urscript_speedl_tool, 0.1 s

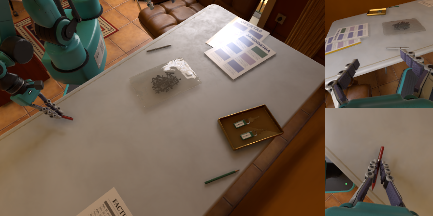R -418 740 422, 45 89 -11, -23 0 -97, 8. L 5 655 991, 43 53 -73, -84 -7 -54, 116. Camera 1529, 0 86 52, 100 0 0

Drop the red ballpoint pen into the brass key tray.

speedl(in_tool([0.220, -0.029, 0.059, 0.28, 0.03, -0.49]), a=5) # right
rq_move(254) # right
speedl(in_tool([0.000, 0.000, 0.000, 0.00, 0.00, 0.00]), a=5) # left
rq_move(0) # left
